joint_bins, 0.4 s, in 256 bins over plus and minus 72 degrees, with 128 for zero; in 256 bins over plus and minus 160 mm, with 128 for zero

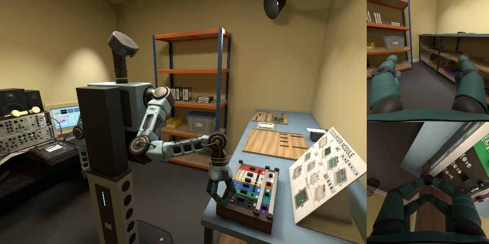R joints -50 -1 91 113 38 -99 -27, -122 -590 929, -20 -17 -97, 65 -76 0, 13, tips 19 -14 130, 19 15 131, -19 5 127, -19 -6 127. L joints -9 34 -80 37 48 96 89, 204 261 733, 83 -54 10, -55 -84 4, 112, tips 19 66 131, 19 -66 131, -19 -66 131, -19 66 131. Torso joints 767. Base. Camera -698 -720 1401, 86 42 -28, 44 -90 -2

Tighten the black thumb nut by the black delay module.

133 132 129 126 122 119 149 0 128 128 128 128 128 128 128 128 128 128 128 128 128 128 128 128 128 128 128 255 128 128 128 128 128 128 128 128 128 128 128 128 128 128 128 128
